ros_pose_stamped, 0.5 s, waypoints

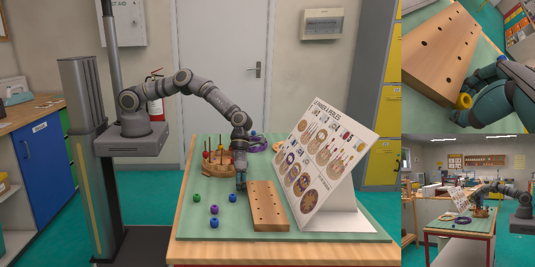R 511 -357 28, -1 0 -100, -17 -99 0, 28, tips 13 19 105, 20 59 106, 5 59 106. Base. Camera 438 -1157 495, -7 94 -33, 100 6 -3
pose: {position: {x: 0.5109, y: -0.3569, z: 0.0280}, orientation: {x: -0.997, y: 0.083, z: 0.003, w: 0.001}}
gripper: {position: 0.0277}
thumb: {thumb_x: 0.0126, thumb_y: 0.0188, thumb_z: 0.1046}
index: {index_x: 0.0205, index_y: 0.0586, index_z: 0.1060}
middle: {middle_x: 0.0052, middle_y: 0.0594, middle_z: 0.1057}
base: {forward: 0.0000, left: 0.0000, turn_left: 0.000}

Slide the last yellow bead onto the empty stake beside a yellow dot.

pose: {position: {x: 0.5108, y: -0.3569, z: 0.0282}, orientation: {x: -0.997, y: 0.083, z: 0.004, w: 0.001}}
gripper: {position: 0.0030}
thumb: {thumb_x: 0.0126, thumb_y: 0.0251, thumb_z: 0.1046}
index: {index_x: 0.0200, index_y: 0.0465, index_z: 0.1056}
middle: {middle_x: 0.0052, middle_y: 0.0505, middle_z: 0.1052}
base: {forward: 0.0001, left: 0.0002, turn_left: 0.000}
